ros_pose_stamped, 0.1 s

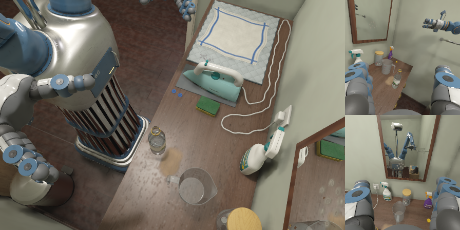R 430 -328 595, 99 14 -9, 14 -99 -5, 115, tips 0 -72 116, 15 70 117, -15 70 117. L 396 145 439, 37 -93 -7, -88 -37 31, 115, tips 0 72 116, 15 -71 117, -15 -71 117. Camera 616 -382 880, -14 40 -90, 93 38 2
right_pose: {position: {x: 0.4301, y: -0.3280, z: 0.5951}, orientation: {x: -0.736, y: -0.035, z: -0.673, w: 0.066}}
right_gripper: {position: 0.1146}
right_thumb: {thumb_x: 0.0000, thumb_y: -0.0716, thumb_z: 0.1158}
right_index: {index_x: 0.0153, index_y: 0.0704, index_z: 0.1174}
right_middle: {middle_x: -0.0153, middle_y: 0.0704, middle_z: 0.1174}
left_pose: {position: {x: 0.3961, y: 0.1450, z: 0.4389}, orientation: {x: 0.662, y: -0.311, z: 0.496, w: 0.468}}
left_gripper: {position: 0.1146}
left_thumb: {thumb_x: 0.0000, thumb_y: 0.0720, thumb_z: 0.1156}
left_index: {index_x: 0.0152, index_y: -0.0707, index_z: 0.1173}
left_middle: {middle_x: -0.0152, middle_y: -0.0707, middle_z: 0.1173}

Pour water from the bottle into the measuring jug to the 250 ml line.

right_pose: {position: {x: 0.4408, y: -0.3226, z: 0.5679}, orientation: {x: -0.744, y: -0.044, z: -0.662, w: 0.074}}
left_pose: {position: {x: 0.3962, y: 0.1449, z: 0.4389}, orientation: {x: 0.662, y: -0.312, z: 0.496, w: 0.468}}
